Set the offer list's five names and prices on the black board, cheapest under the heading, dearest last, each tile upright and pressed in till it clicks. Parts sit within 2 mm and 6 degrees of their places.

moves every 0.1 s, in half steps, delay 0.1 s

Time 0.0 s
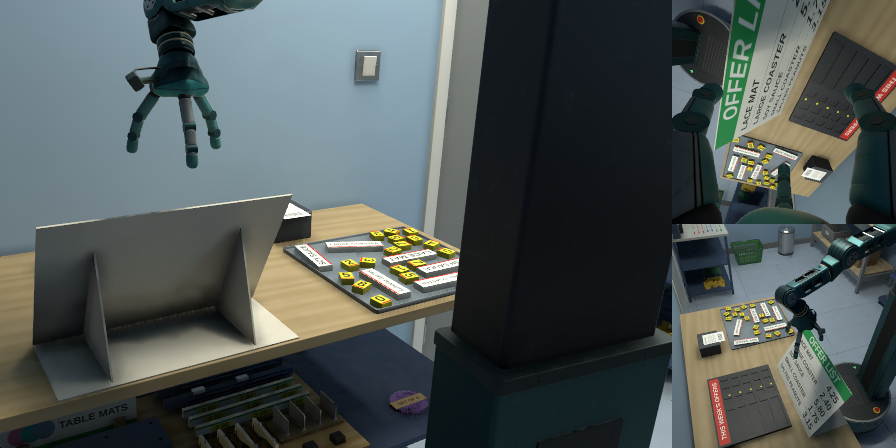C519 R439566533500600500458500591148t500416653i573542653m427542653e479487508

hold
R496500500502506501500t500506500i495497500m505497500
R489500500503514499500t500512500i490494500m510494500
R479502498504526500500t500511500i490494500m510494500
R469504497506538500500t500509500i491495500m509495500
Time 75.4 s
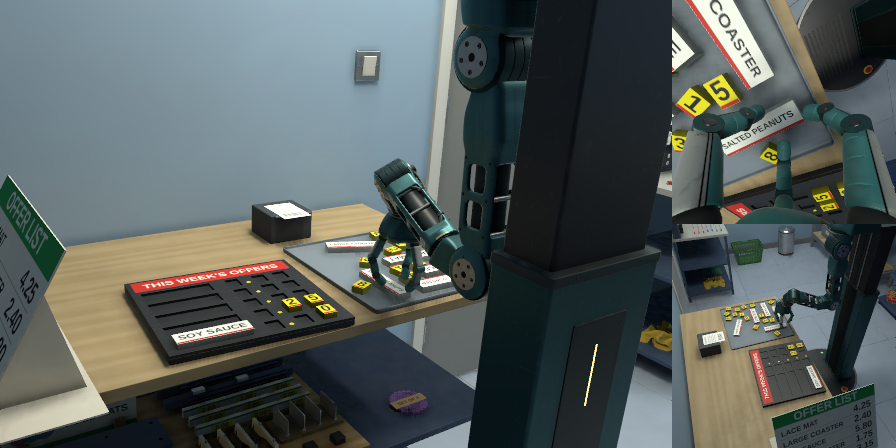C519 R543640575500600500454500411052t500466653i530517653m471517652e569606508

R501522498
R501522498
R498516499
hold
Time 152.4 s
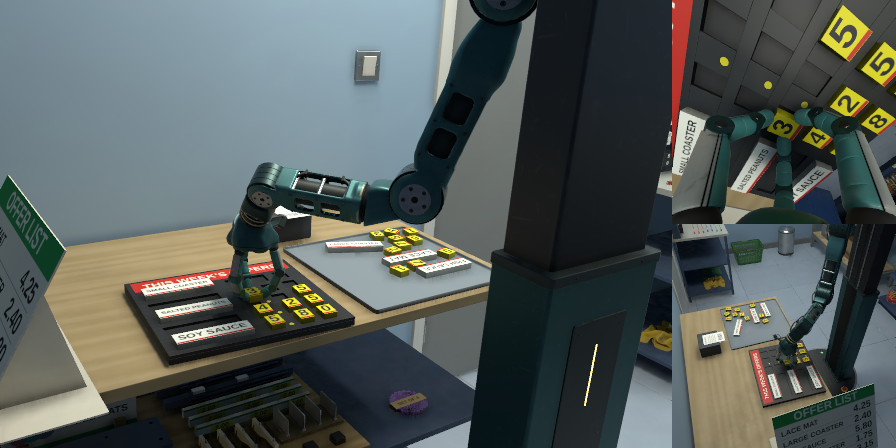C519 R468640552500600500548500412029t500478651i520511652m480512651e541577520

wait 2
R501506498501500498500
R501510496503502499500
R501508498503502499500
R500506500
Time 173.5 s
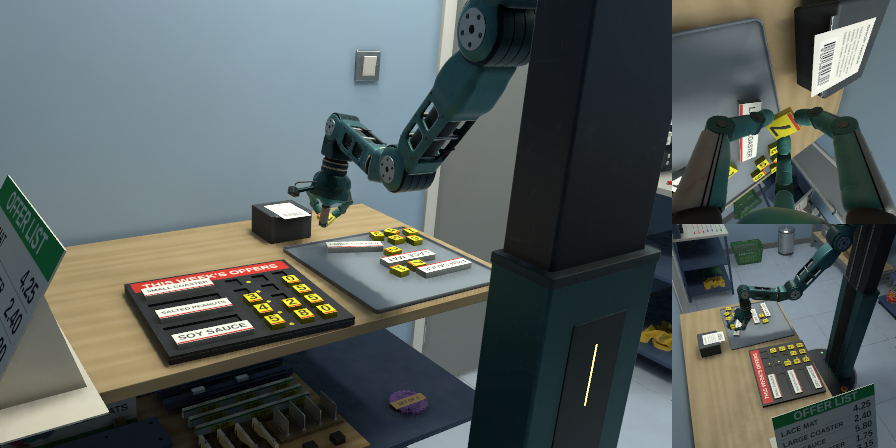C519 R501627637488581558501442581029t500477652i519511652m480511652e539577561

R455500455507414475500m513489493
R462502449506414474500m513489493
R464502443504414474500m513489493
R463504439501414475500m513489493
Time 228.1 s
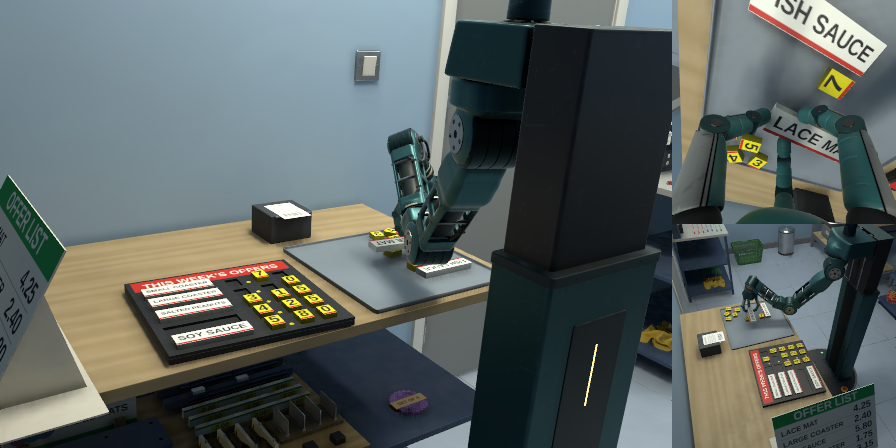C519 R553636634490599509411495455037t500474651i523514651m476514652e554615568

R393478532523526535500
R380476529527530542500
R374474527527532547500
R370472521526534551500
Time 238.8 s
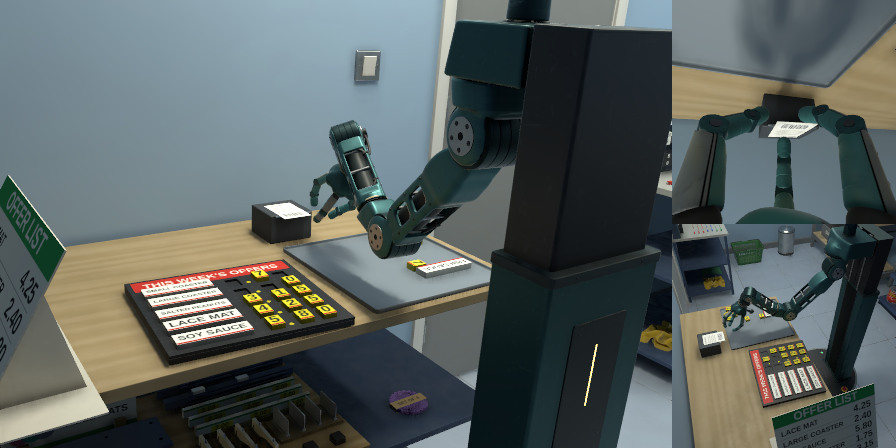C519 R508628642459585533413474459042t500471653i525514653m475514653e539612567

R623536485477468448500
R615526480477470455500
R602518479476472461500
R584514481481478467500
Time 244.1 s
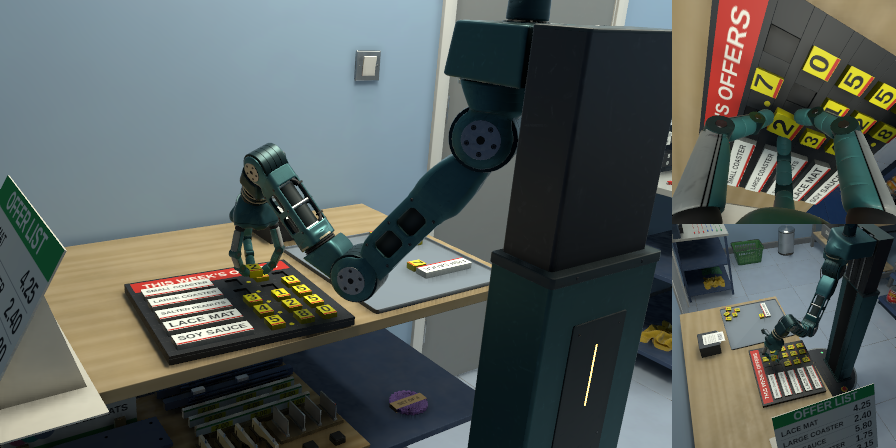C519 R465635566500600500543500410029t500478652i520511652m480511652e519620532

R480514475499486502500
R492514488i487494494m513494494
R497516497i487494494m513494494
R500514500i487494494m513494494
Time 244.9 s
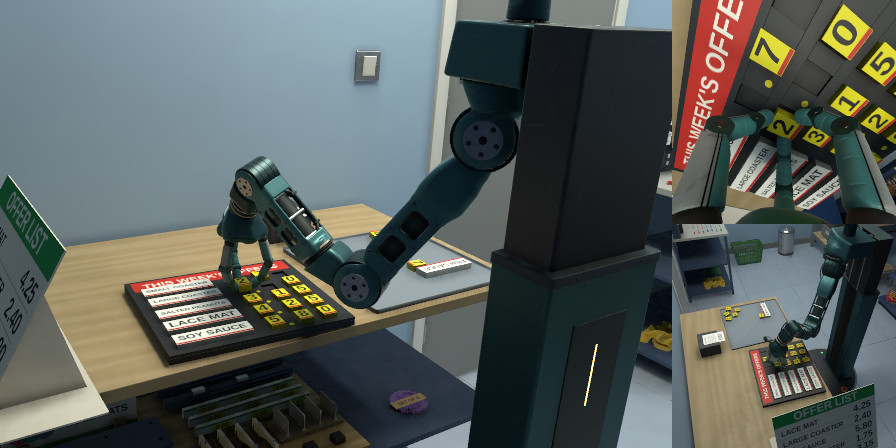C519 R462639563499600500548500413029t500478652i520511652m480511652e520622530

Ri486494494m514494494
Ri486494494m514494494
Ri486494494m514494494
Ri486494494m514494494
R502502501501502503500i486494494m514494494
R504504500502504505500i486494494m514494494
R504506500500502504500i486494494m514494494
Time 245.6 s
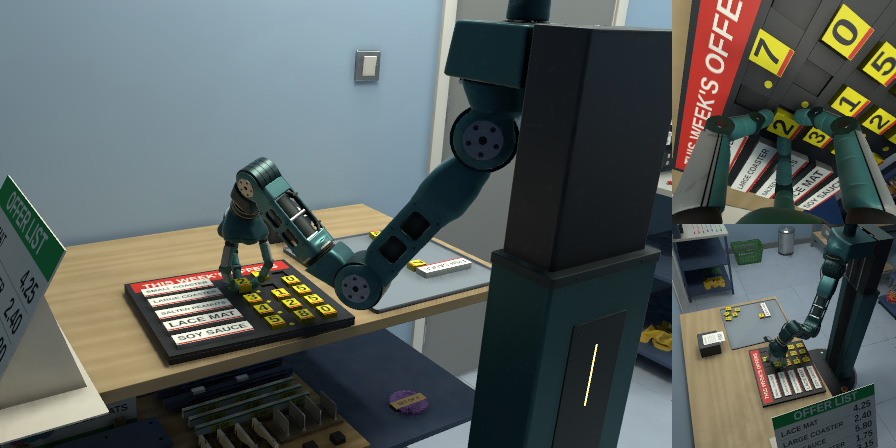C519 R462640563497600501547502412029t500478652i520511652m480511652e522622529

R503506499i486494494m514494494
R500506500i486494494m514494494
R500506500i486494494m514494494
R500504500i486494494m514494494
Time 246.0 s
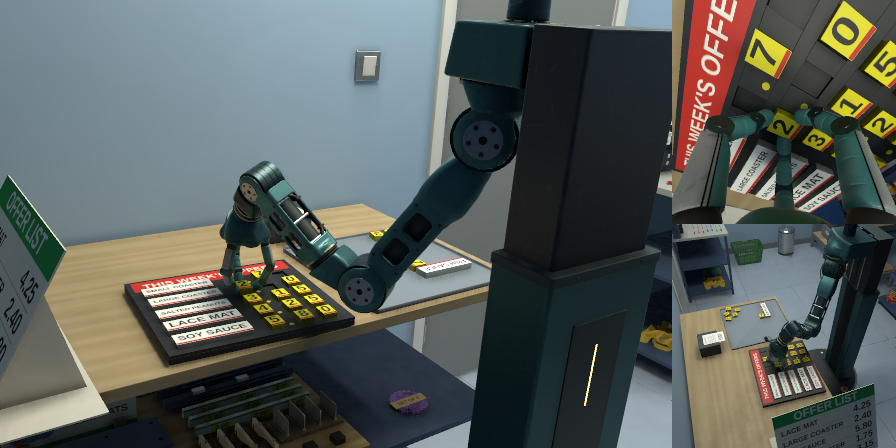C519 R463641563497600500547502412029t500478652i520511652m480511652e523623529

R500504500i486494494m514494494
Ri486495494m514494494
Ri486495494m514494494
Ri486495494m514495494
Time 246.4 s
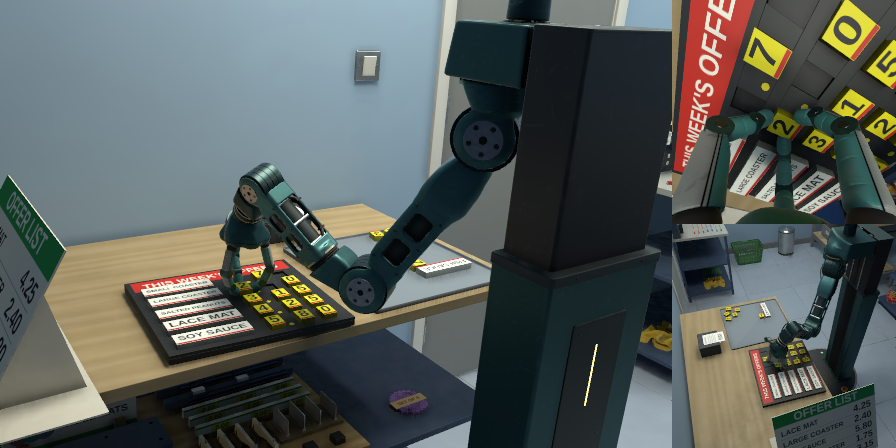C519 R463642563497600500547502412029t500478652i520511652m480511652e523623529

Ri486495494m514495494
Rt500506498i489496496m511496496
Rt500502499i496499499m504499499
R500502500t500499500i501500500m499500500
R500504500t500499500i501501500
Rt500498500i502501500m499501500
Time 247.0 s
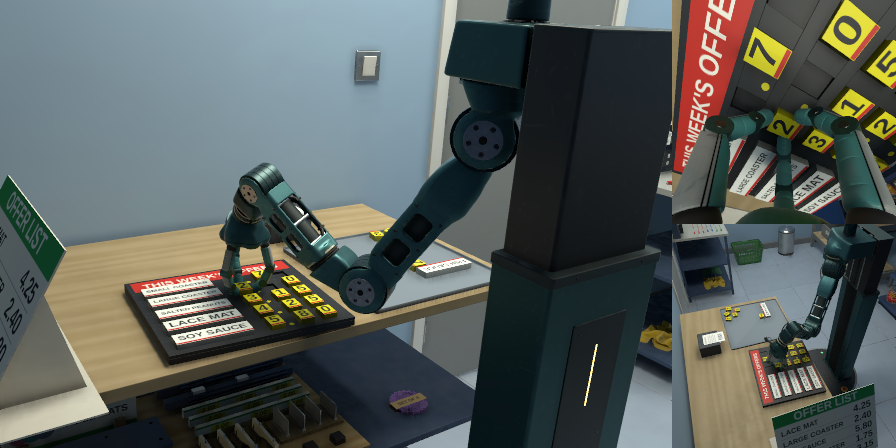C519 R462642563497600500547502412031t500476652i520512652m479512652e523623529

Rt500498500i503501501m499501500
R500502500t500497500i504502501m498501500
R502494501m497501500
R502488501i505503501
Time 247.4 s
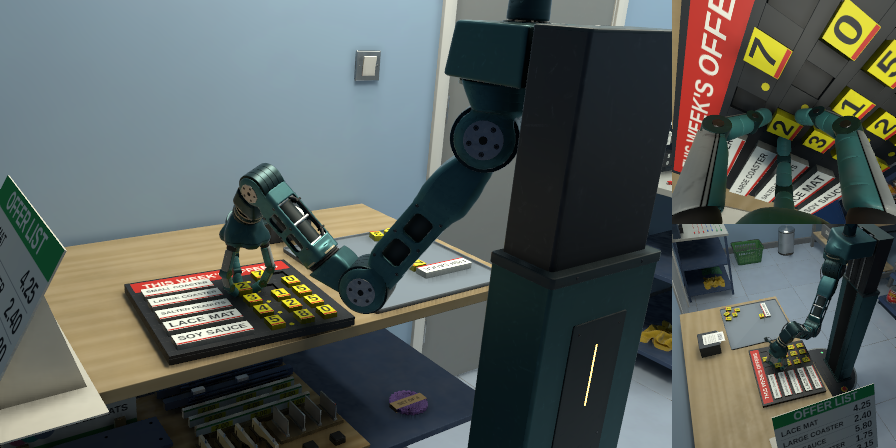C519 R463642563497600500547502412036t500474652i522513652m477513652e523623529

R500482500i503502500
R498482499t500499500i501501500
R500484500t500498500
R501488503
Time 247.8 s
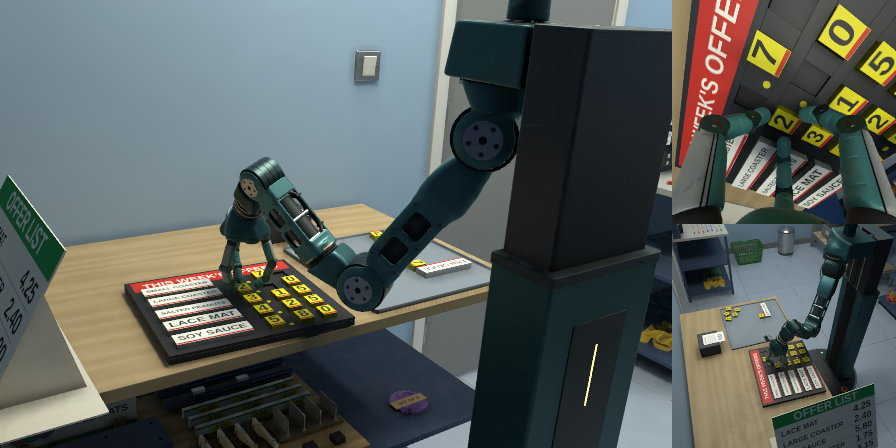C519 R463638563497600500547502412040t500472652i525515652m475514652e521622529

R508488512500504500500t500499501
R516488525501508498500
R528486543501512498500m499500500
R539486560499518497500
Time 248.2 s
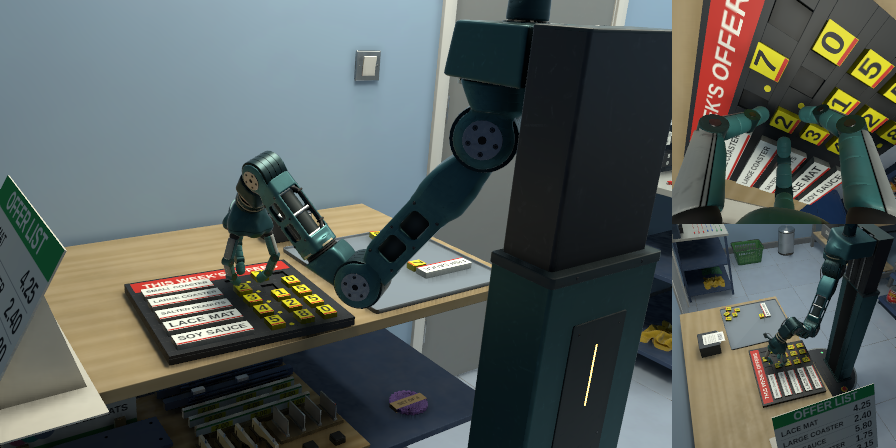C519 R465636567497600501544502410041t500471653i525515652m475514652e521621532

R554486578500524496500
R565488593500528496500
R573490601500530496500
R578490603499530497500
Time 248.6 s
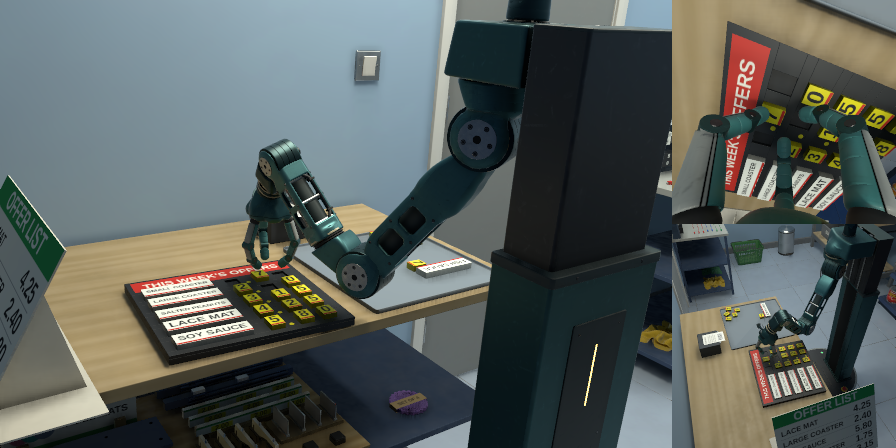C519 R478633584500600500526500403042t500471653i525515652m475515652e524620542

R580490604501530498500
R580492604503530499500
R580494604503530499500
R583496602501530498500
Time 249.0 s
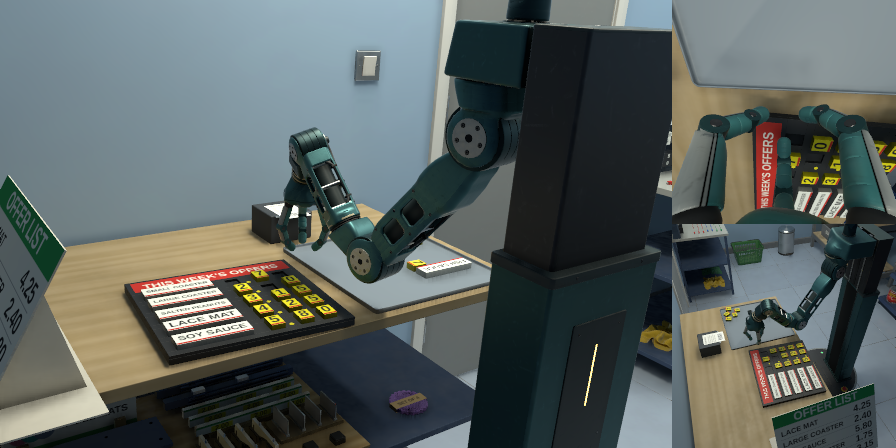C519 R496631607501600500504500400042t500471653i525515652m475515652e530617554

R583496602501530498500
R583498602501528498500
R584502601503528499500
R586504599502528501500
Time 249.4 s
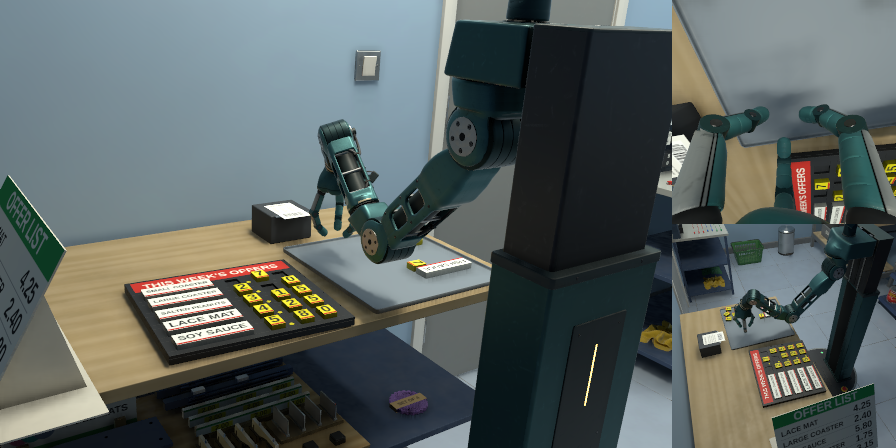C519 R514631629502600499481499402042t500471653i525515652m475515652e537611567

R589504598500526500500
R589506596500526500500
R592510595502526501500
R592512591502526501500
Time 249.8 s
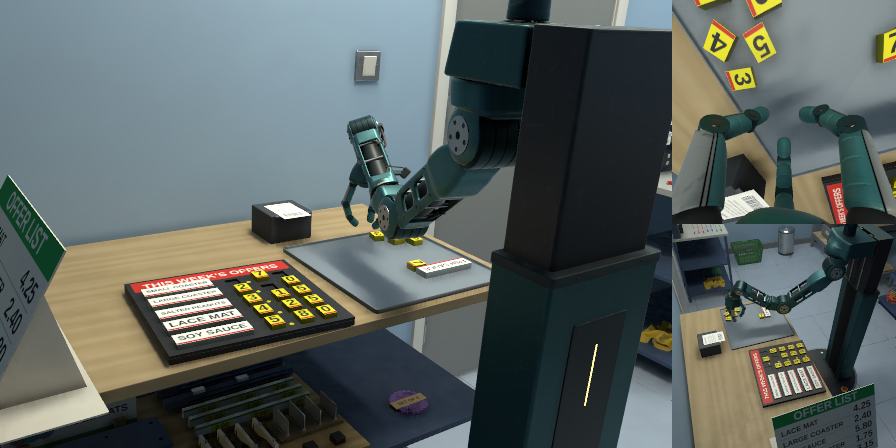C519 R534632650501600498462498408042t500471653i525515652m475515652e546601579

R587512580503524499500
R580512571503520499500
R566512557504516500500
R552512543504512501500
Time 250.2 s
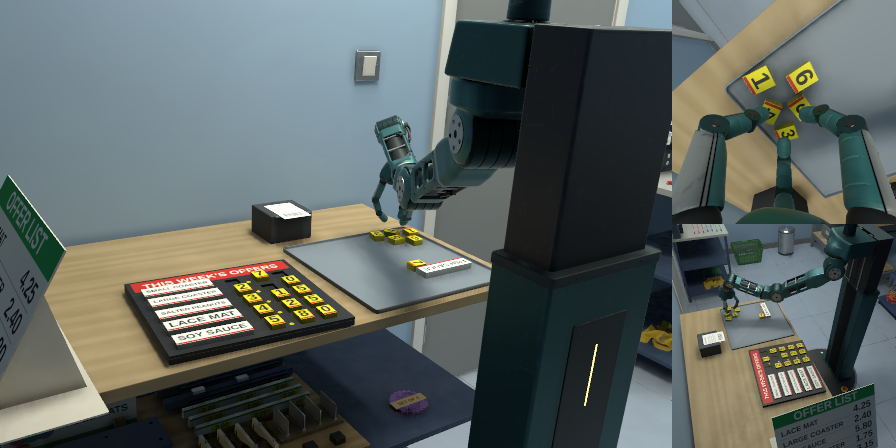C519 R553635666501600498447499415042t500471653i525515652m475515652e554589589

R536514529502508501500
R523512517503506499500
R512514509
R503514503
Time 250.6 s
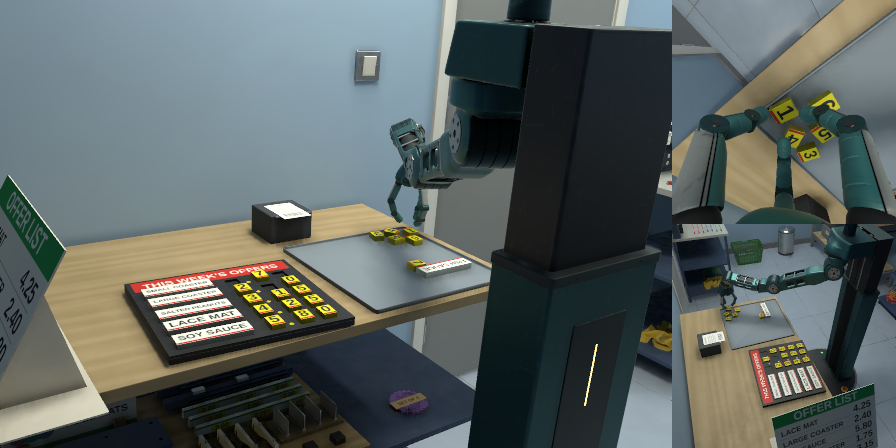C519 R561638672500600499442500419042t500471653i525515652m475515652e557583592

R499512502
R498508499
R498504499
hold
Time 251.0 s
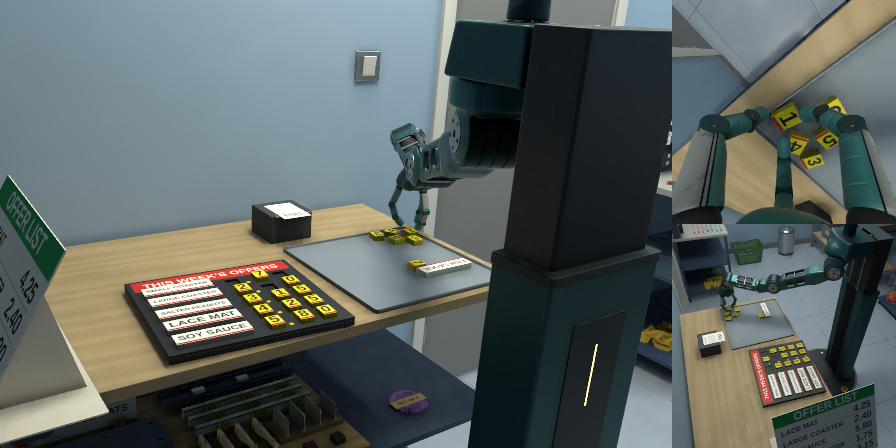C519 R561640672501600500442500419042t500471653i525515652m475515652e557583592

hold
R500500500
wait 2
R499512497499500502500
R499522497
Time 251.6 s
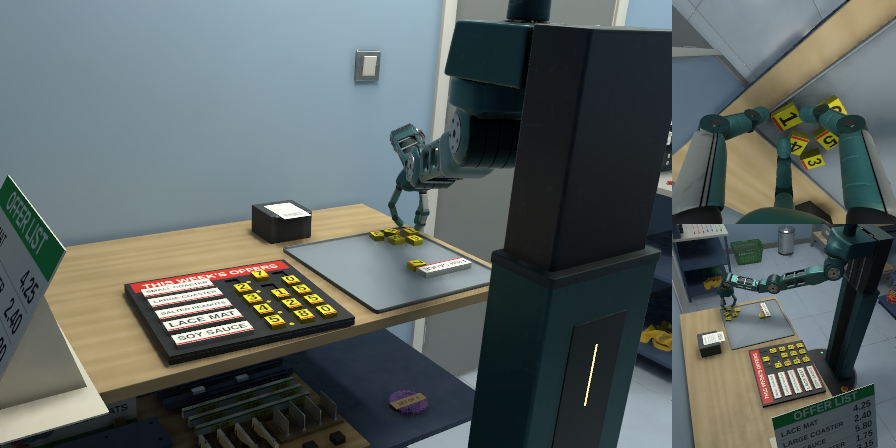C519 R561641672500600500442500418042t500471653i525515652m475515652e557583592

R501520498
R500510500
R499504497
R495500496
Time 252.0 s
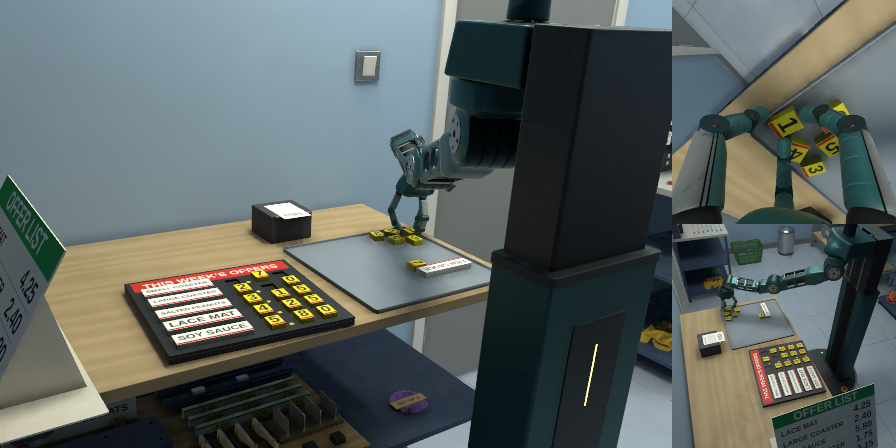C519 R561644672500600499442499419042t500471653i525515652m475515652e557584592

R488500493
R483500489
R480500486
R480500486
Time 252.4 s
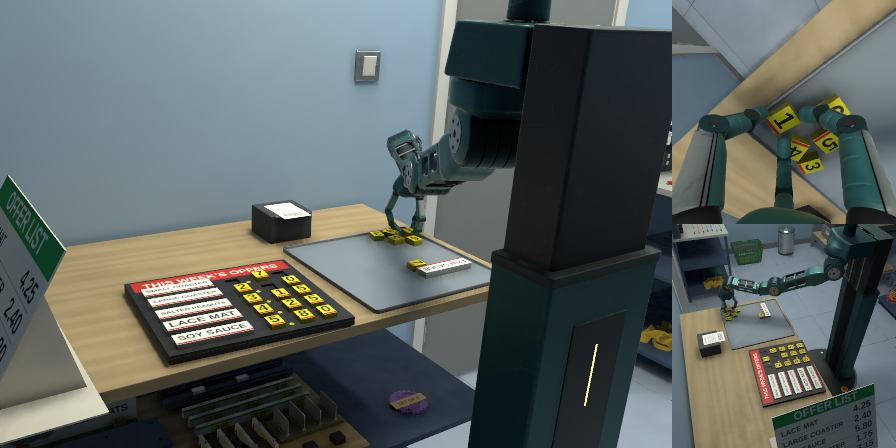C519 R558644670500600500442500419043t500469653i525515652m475515652e556588590

R485500490t500502499
R495500496t500502499
R502502501t500503498
R504502501
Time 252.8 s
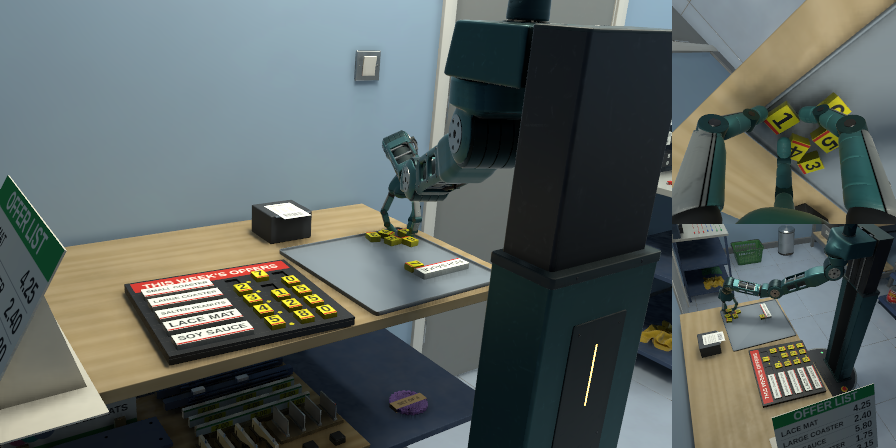C519 R556644668500600499442499419042t500470653i525515652m475515652e555589589

R504502501t500502499
R502504501
Rt500500501
hold
hold
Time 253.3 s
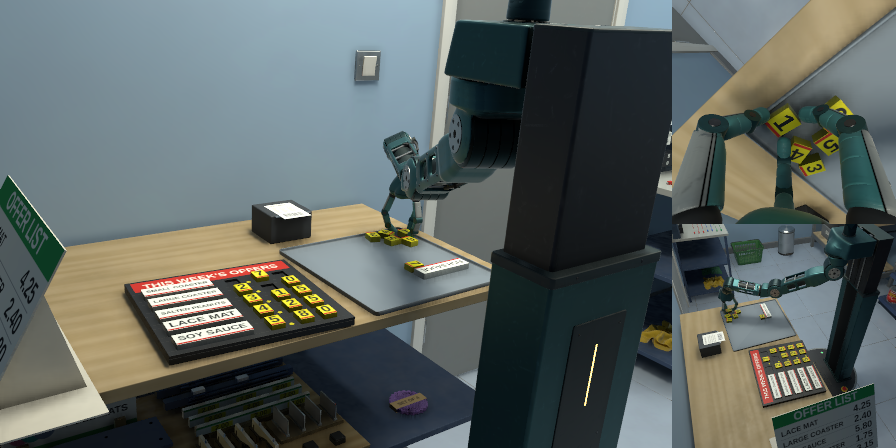C519 R556644669500600500442500419041t500472652i525515652m475515652e555589589

hold
Rt500502500i498499500m502499500
Rt500507500i493496500m507496500
Rt500501500i499499500m502499500
Rt500503499i496498498m504497498
Rt500507497i492496496m508495496
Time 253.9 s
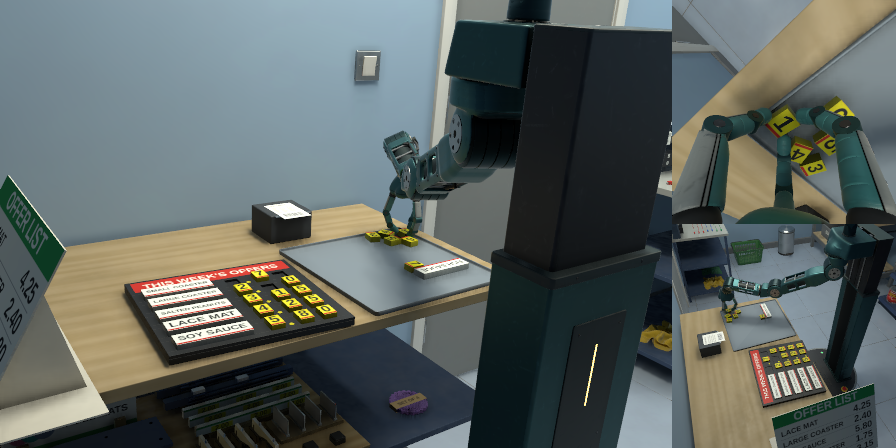C519 R556644669500600500442500419034t500474652i522513652m478512652e555589589

Rt500510496i489494494m511494494
Rt500509496i491495496
R498498499t500511496i491495496m509494496
R498492499i493496497
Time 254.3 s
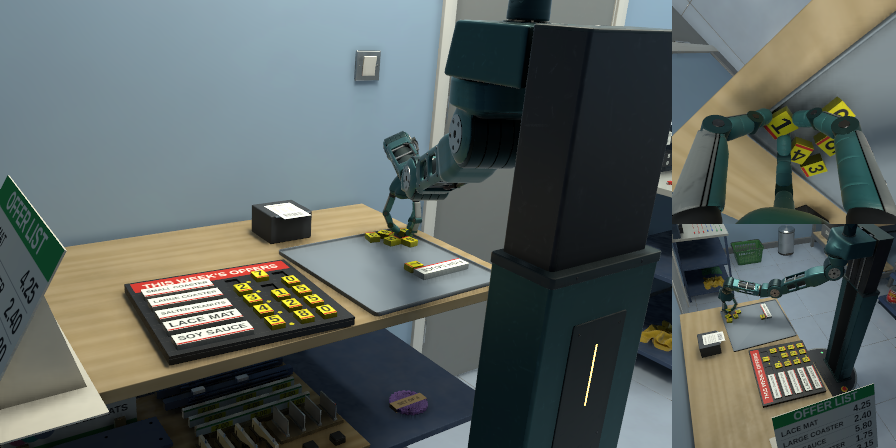C519 R556644669500600500442500419027t500475651i517510649m481511650e555589589

Rt500509497i495497499m507495497
R500494500t500506498i498499500m506496498
Rm507495497
Ri497498499m507495497
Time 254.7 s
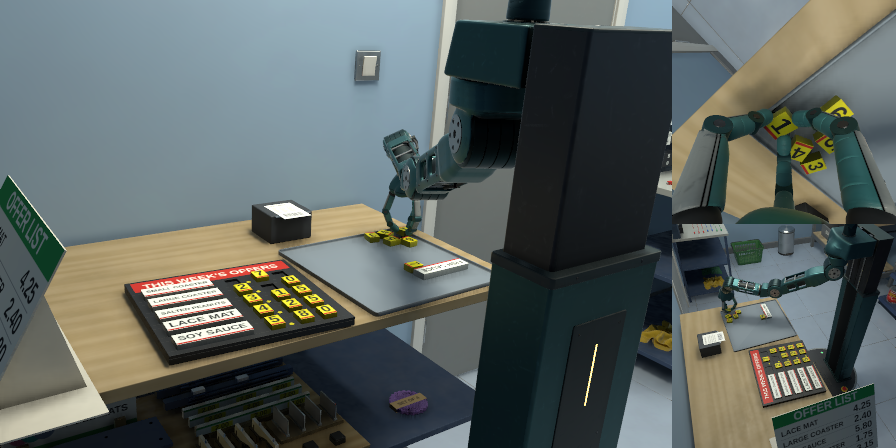C519 R556643669500600499442499418028t500476652i517510650m481511651e555589589

Rt500507498m507495497
R500490500e500492500
R500474500t500508497i496498498m508494496e500476500
R500458500m508494496e500464500
R500450500i495497498m508494496e500460500
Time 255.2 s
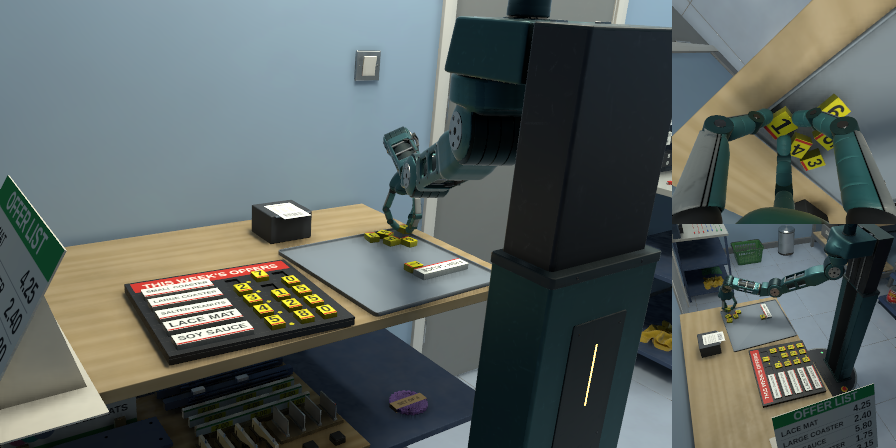C519 R556639669500600499442499419028t500476652i517510650m481511651e555584589

R500454500m508494496e500462500
R500462500t500508497m509493496e500464500
R500470500m509493496e501466498
R500480500m509493496e501468498
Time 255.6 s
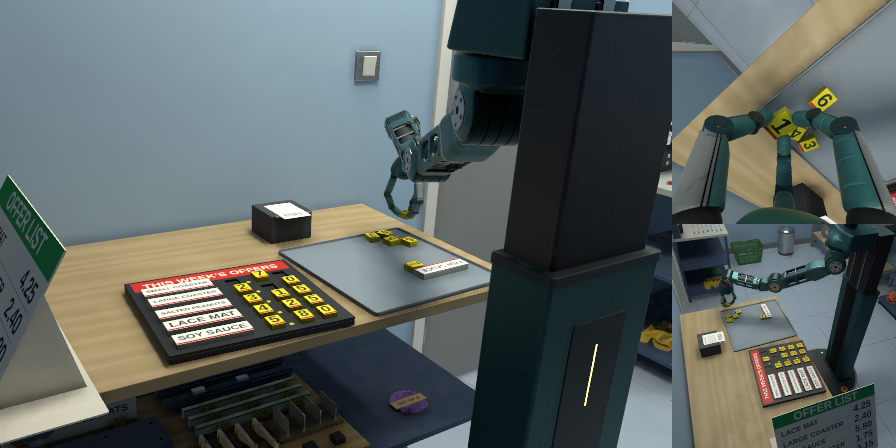C519 R556630669500600500442499418027t500476652i517510650m481511651e555576589

Rm508493496e501482498
Rm509493496
Rt500509497m509493496
R500500500t500509496i494497497m509492495
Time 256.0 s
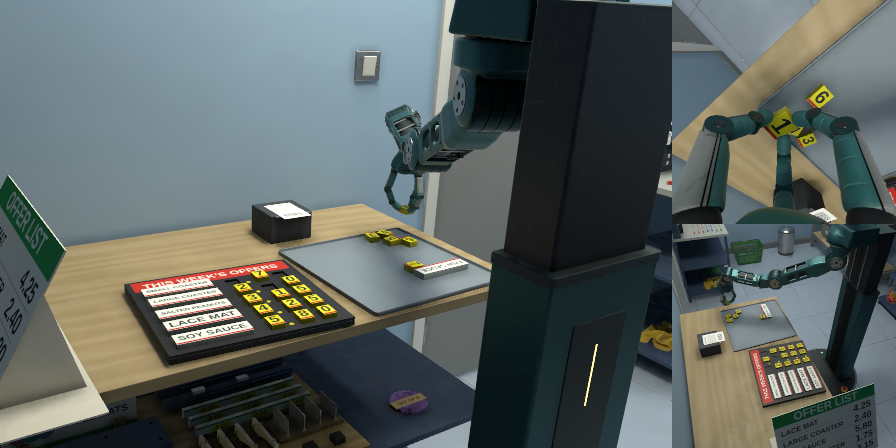C519 R556628669500600499442499419027t500476652i517510650m481511651e555574589

Rm509492495
R492498499500504504500m509492495
R480494497503510510500m510492495
R458490497502520518500i494497498m509492495
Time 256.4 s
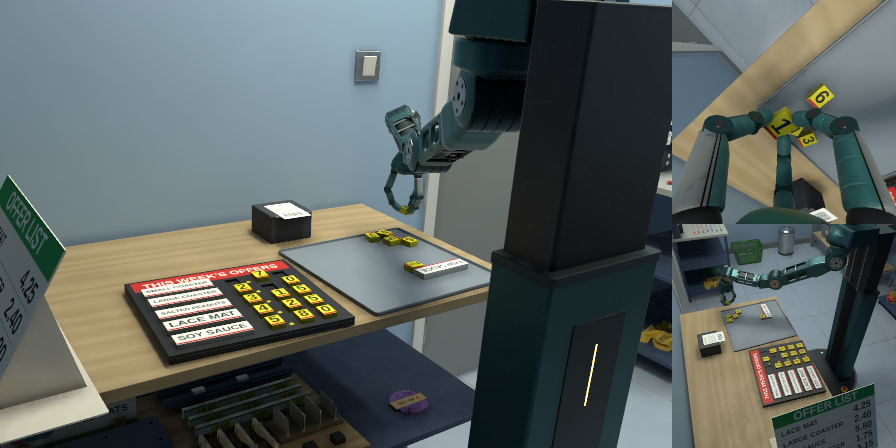C519 R555628669497600500440498420027t500476652i517510650m481511651e555574589

R438492495503528527500i494497498m509491495
R417488494502538535500i494497498m509491495
R398486491501546543500t499510496i494497497m509491495
R388482491499554547500i494498497m509491495
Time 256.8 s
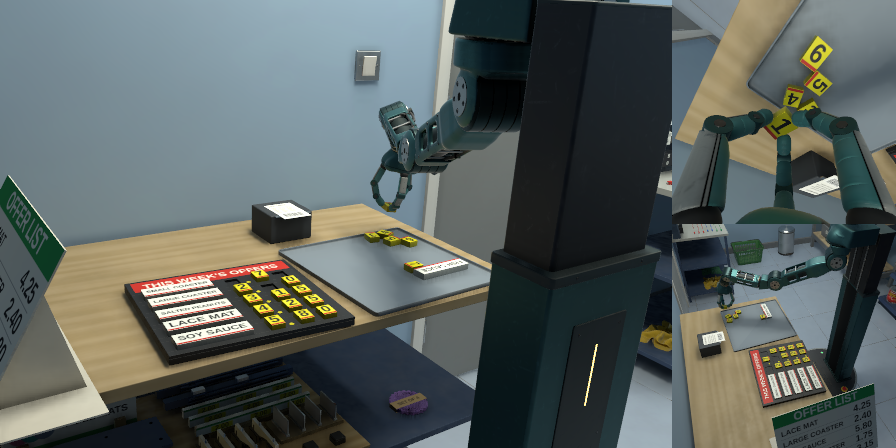C519 R539626668476597505425485436027t500476652i517510651m481511651e551574589

R378482488496558550500i494498497m509491494
R375480484494560549500i494498498m510491495
R374478482490560548500i494498498m509491495
R374476475487562546500i494498498m510491495
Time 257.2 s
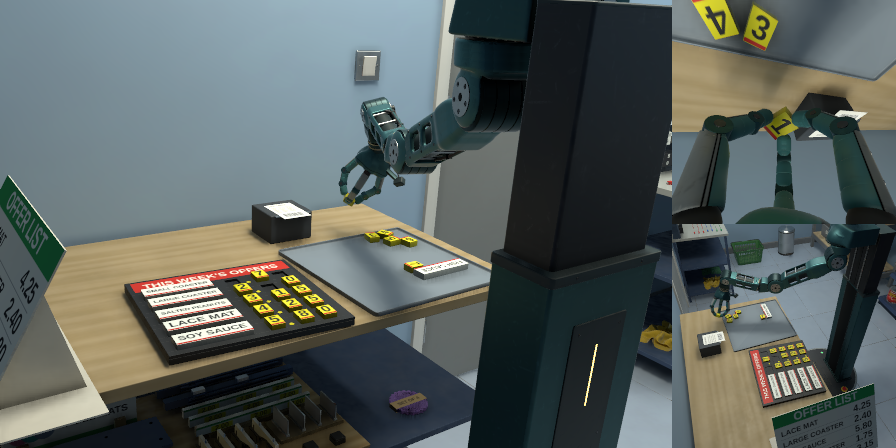C519 R512622666448583520415454473027t500476652i517510650m481511651e543576586

R377474470481566544500i494498497m510491494
R381476459478568541500i494498498m510490495
R384480449473568537500i494498498m510490495
R393490440468566533500t499510496i494498498m510490495
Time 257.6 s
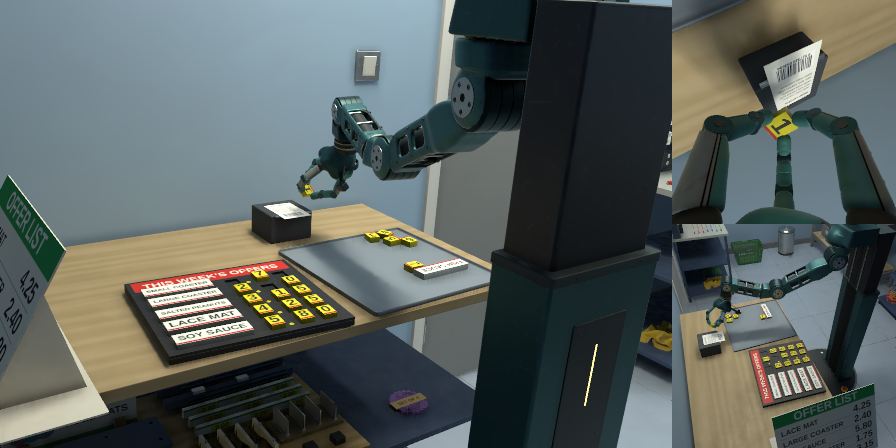C519 R485616659439569539433429520027t500476652i517510650m481511651e533578580

R405498429466566528500t499510496i494498497m510490494
R420514418462564520500t499510496i494498498m510490494
R431530407459564512500t499510496i494498498m510490494
R444542395455562506500t499510496i495498498m510490494
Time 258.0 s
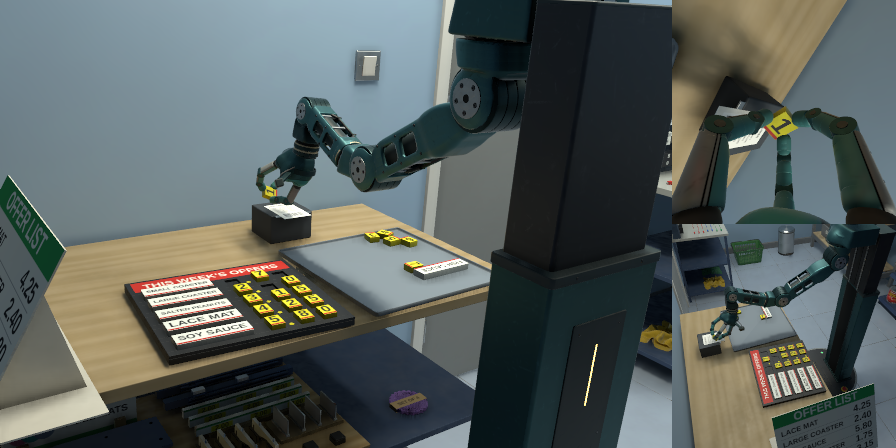C519 R465617643448570549467431564027t500476652i517510651m481511651e524583572

R455544388454560504500t499510496i495498498m510490494
R467542385451560498500t499510496i495498498m510490494
R474536383451558494500t499510496i495498498m510490494
R484532380452554490500t499510496i495498498m510490494
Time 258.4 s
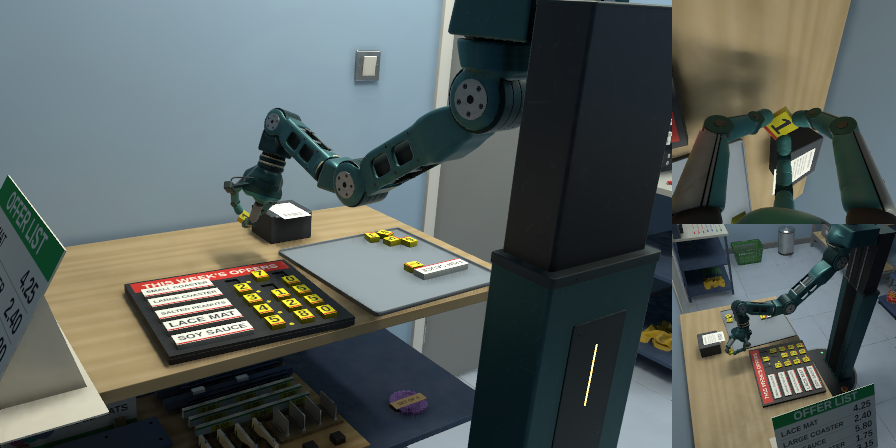C519 R456627618469586541504458591027t500476652i517510651m481511651e518587563

R492526377451550488500t499510496i495498498m510490494
R496522381454546485500t499510496i495498498m510490494
R501518391461540483500t499510496i495498498m510490494
R505516408470532484500t499510496i495499498m510490494
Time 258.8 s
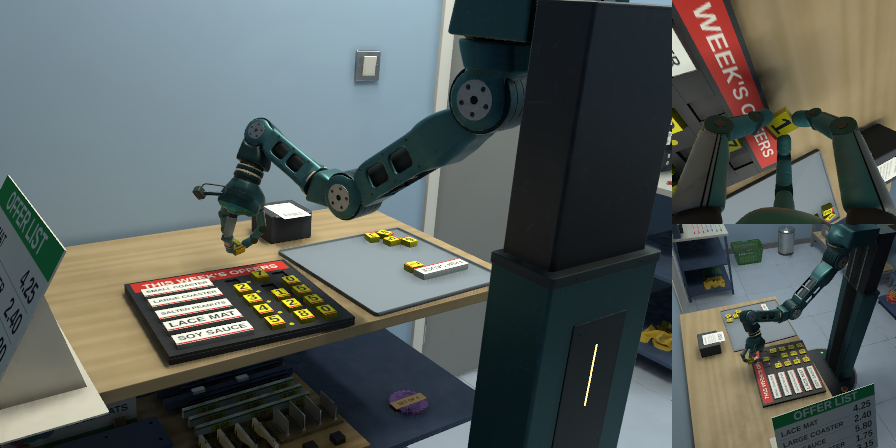C519 R454633591488598517535488593027t500476652i517510651m481511651e515591555

R507512426475526486500t499510496i495499498m510489494
R507512447480518490500t499510496i495499498m510489494
R505514465488512493500t499511496i495499498m510489494
R503516480493506495500t499511496i495499498m510489494
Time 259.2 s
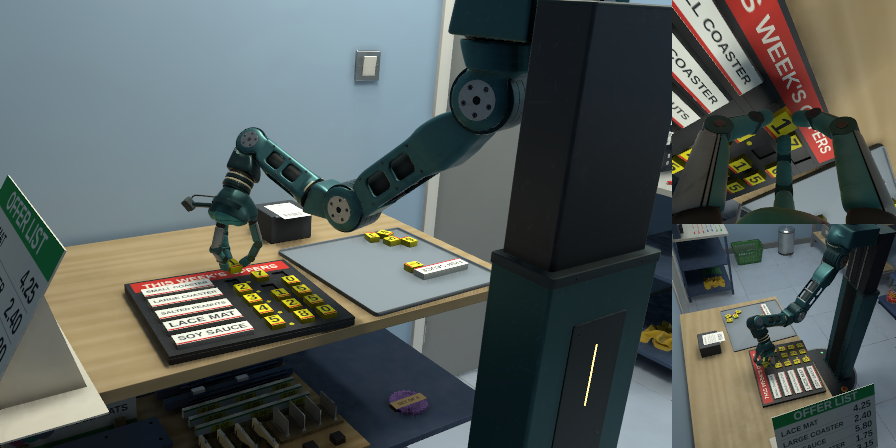C519 R455636576499600502550499586027t500476652i517510651m481511651e516594551

R501516492t499511496i495499498m510489494
R500514500t499510496i495499498m510489494
R501510503t499510496i495499498m510489494
R502506501t499511495i495499498m510489494
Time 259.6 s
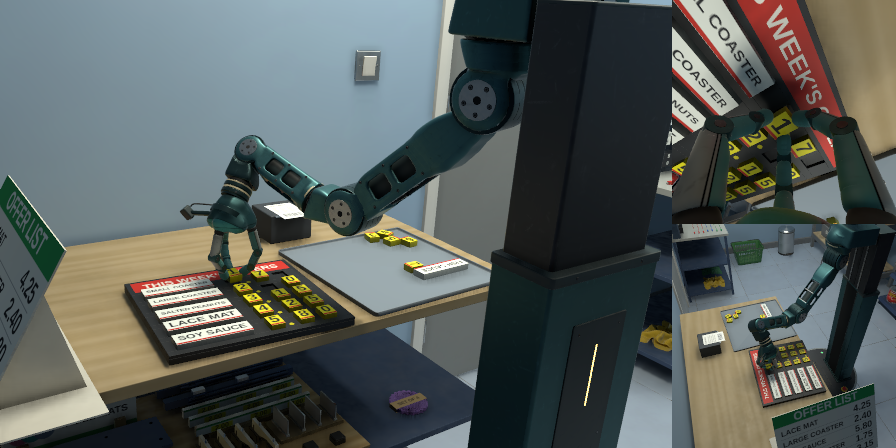C519 R455639574500600500552500586027t500476652i517510651m481511651e516595551

R500504500t499511495i496499498m510489494
Ri496499498m510489494
Rt499510496i496499498m509490494
Rt499510496i496499498m509490494
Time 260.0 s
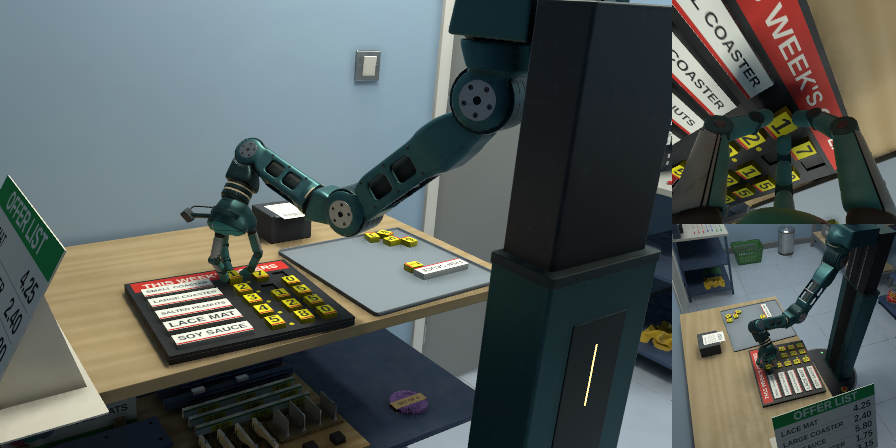C519 R456640574500600500552500586027t500476652i517510650m481511651e516595550

Rt499510496i496499499m509489494
Rt499510496i496499499m510489494
R501500503498506499500t499510496i496499499m510489494
R502500505496514499500t499510496i495499499m509489495
